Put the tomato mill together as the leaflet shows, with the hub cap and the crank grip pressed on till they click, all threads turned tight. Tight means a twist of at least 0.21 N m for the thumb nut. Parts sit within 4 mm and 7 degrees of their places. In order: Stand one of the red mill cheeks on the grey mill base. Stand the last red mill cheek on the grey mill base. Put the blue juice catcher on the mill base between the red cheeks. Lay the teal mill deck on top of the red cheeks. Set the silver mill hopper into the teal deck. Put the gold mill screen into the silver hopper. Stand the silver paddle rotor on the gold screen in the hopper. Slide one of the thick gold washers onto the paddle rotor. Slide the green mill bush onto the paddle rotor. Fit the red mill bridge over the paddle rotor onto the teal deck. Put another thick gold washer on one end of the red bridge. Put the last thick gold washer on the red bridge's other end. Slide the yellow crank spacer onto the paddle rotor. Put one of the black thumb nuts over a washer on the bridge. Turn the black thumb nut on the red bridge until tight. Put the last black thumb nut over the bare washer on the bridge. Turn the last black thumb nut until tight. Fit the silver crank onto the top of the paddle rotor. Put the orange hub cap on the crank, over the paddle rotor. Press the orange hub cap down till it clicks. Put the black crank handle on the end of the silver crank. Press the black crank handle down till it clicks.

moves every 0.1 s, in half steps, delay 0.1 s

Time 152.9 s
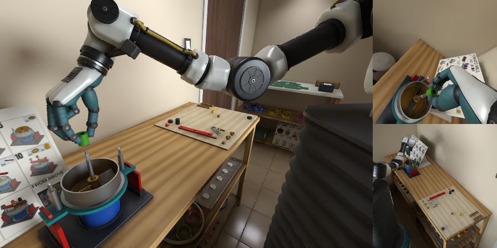C525 R444545333500600499438500421014t515532624i524561625m506562625r490542556l478542551e533518355

R503496499
hold
R503502499
R503506499
R503512499
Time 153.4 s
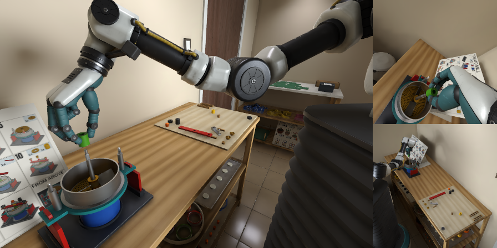C525 R444546333500600499438500421014t515532624i524561625m506562625r490542556l478542551e533519355

R501516498
R501520498
R503522499
R503526497
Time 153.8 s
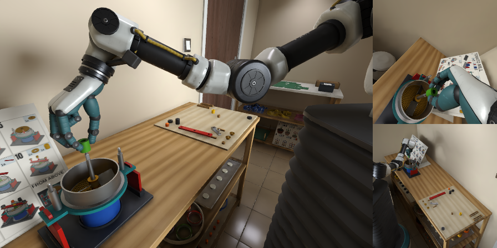C525 R444551333500600499438500421014t515532624i524561625m506562625r490542556l478542551e534520356

R503528497
R503516497
hold
R503496499502502501500
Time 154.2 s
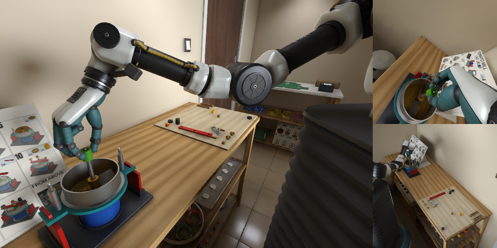C525 R444555333500600499438500421014t515532624i524561625m506562625r490542556l478542551e534521356

hold
R503496499500500500500
hold
hold
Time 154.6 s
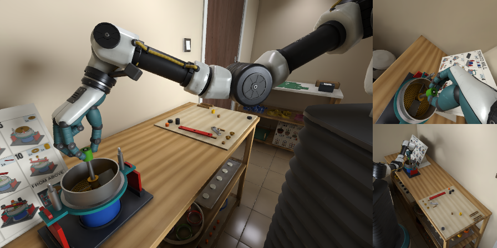C525 R444555333500600500438500422014t515532624i524561625m506562625r490542556l478542551e534521356

R503518497
R503540497
R503554497503500499500
R501550498
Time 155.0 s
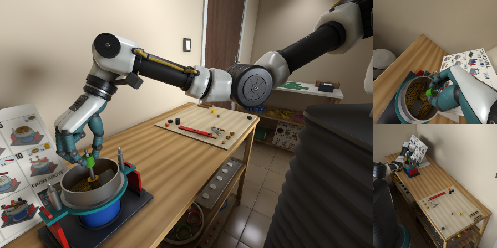C525 R444564333501600501438501422014t515532624i524561625m506562625r490542556l478542551e535522356

R503538499
R503526499t501509497i499496499m500495498
R503512499t500503499i500499499m500498499
Rt500499500i500501500m500501500
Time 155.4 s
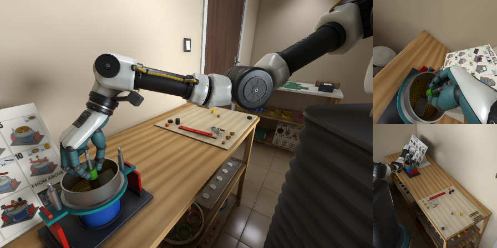C525 R444569333501600501438501422015t515531624i524561625m507562625r490542556l478542551e535523356

R503498499t500497500i500503500m500503500
Rt500495500i500505500m500505500
Rt500493500i500508500m500508500r500500503l501498502
R503492499t500495500i500506500m500505500r500499504l500499503
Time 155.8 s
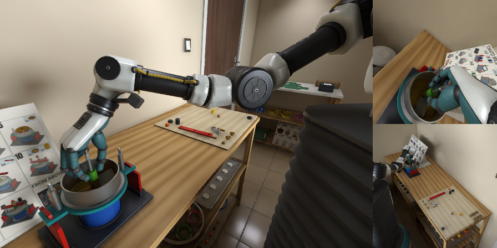C525 R444569333500600501438501422026t515526625i524566625m507567625r490542557l478541552e536523356

R503476499t500498500r500500505l500498506
R503458499i499500500r500499504
R503438497r500500503l500500503
R503428497l500500502
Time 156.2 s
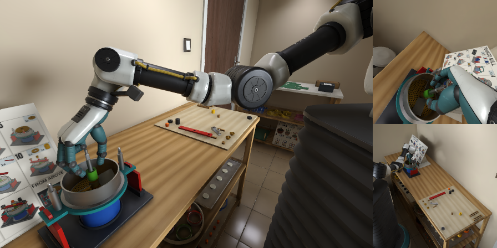C525 R444562333500600501438501422030t515524625i524569625m507570625r490541563l478539557e535523356

R503436497r500500502
R503452499
R503474499l501500501
Rr500499501
